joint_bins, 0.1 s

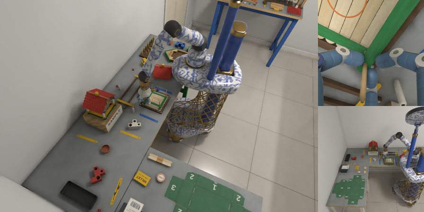R joints -48 47 0 101 0 33 -27, 375 358 43, 0 0 -100, 24 97 0, 17, tips 0 -19 133, 13 8 132, -13 8 131. Torso joints 582. Base. Camera 140 1222 1183, 9 -59 -80, -98 -19 3

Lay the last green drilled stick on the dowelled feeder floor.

128 131 128 127 128 126 128 4 128 128 128 128 128 128 128 128 128 127 128 128 128
